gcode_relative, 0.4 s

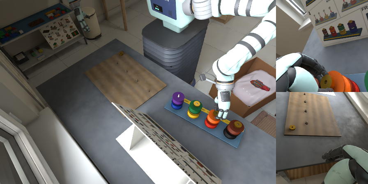R 423 -366 902, -45 -3 -89, 64 69 -34, 81, tips 13 -10 103, 18 89 104, 3 90 105. L 414 556 848, 0 0 -100, -67 -74 0, 20, tips 12 -23 104, 20 -56 105, 5 -55 105. Base. Camera 873 617 1500, -38 -47 -80, -72 70 -7

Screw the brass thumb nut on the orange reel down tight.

T2 G91 G1 X1.1 Y1.3 Z-0.7 A0.0 B0.0 C-30.9 S5.4
T2 M100 (thumb) 0.1 8.0 2.9
T2 M100 (index) 0.8 -4.7 1.7
T2 M100 (middle) 0.0 -3.8 2.1
